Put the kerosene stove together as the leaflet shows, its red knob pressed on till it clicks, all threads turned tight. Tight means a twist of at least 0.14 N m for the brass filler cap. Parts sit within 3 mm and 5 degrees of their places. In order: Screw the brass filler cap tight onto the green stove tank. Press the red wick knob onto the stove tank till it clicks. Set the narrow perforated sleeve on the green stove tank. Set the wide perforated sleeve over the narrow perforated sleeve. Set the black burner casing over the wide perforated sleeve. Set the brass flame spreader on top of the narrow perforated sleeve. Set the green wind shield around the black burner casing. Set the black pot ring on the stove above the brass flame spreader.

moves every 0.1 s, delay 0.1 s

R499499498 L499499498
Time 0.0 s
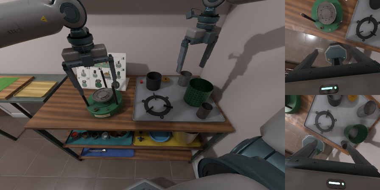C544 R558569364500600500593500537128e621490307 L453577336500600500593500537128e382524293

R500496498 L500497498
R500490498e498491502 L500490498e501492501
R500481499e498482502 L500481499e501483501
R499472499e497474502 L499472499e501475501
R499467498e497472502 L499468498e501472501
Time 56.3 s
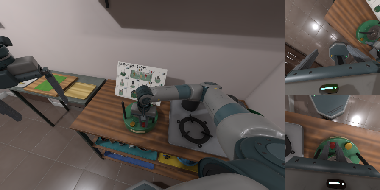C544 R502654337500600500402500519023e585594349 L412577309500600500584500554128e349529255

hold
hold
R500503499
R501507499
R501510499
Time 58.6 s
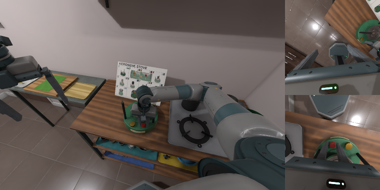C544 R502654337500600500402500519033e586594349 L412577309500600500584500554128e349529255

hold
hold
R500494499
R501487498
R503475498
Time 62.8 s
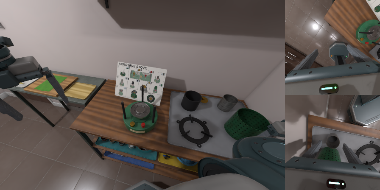C544 R655643302500600500402500519092e654521237 L412577309500600500584500554128e348529256

R499500499
hold
hold
hold
R499504498
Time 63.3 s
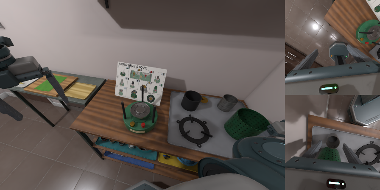C544 R655643302500600500402500519092e654521237 L412577309500600500584500554128e348529256

R498511498500500500490
R498522498
R499530498
R499529499
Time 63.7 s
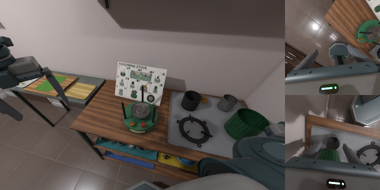C544 R655647302500600500402500519092e654522239 L412577309500600500584500554128e348529256

R500523499
R499513499
R500507498e502506501
hold
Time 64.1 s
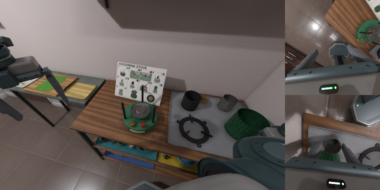C544 R655655302500600500402500519082e656526243 L412577309500600500584500554128e348529256

hold
hold
R499499499500500500460
R499499499500500500460
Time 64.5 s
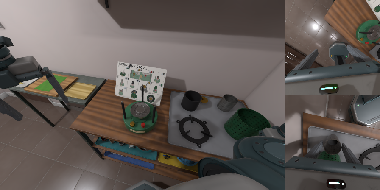C544 R655655302500600500402500519082e656527243 L412577309500600500584500554128e348529256

R499499499501500500460
R500499499501500500490
R500499499500500500490
R500499499500500500490
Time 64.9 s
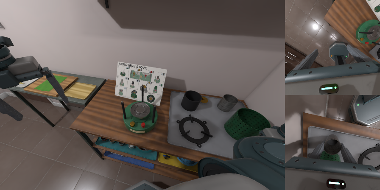C544 R655655302500600500402500519066e656527242 L412577309500600500584500554128e348529256

hold
hold
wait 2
R499493499
R497486501500499499500
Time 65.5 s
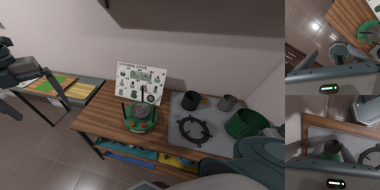C544 R655655302500600500402500519066e656527242 L412577309500600500584500554128e348529256

R490478505500496499500
R480474511500492500500
R465474519500487500500
R453478527500482501500e502500518
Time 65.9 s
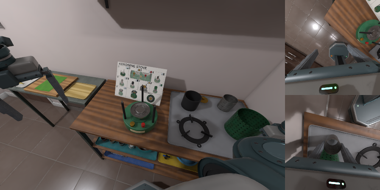C544 R652650303500600500401500515066e655524242 L412577309500600500584500554128e348529256

R444482531500479500500e504506526
R440485533500478500500
R437486532500478500500
R436485530500479501500
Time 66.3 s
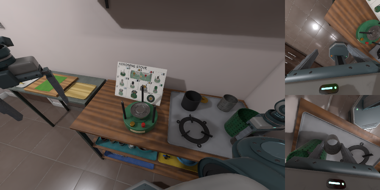C544 R636644313501600500400501494066e656524249 L412577309500600500584500554128e348529256

R435484528500480501500
R435484527500480501500
R435484527501480501500
R435484527501480501500e499535553
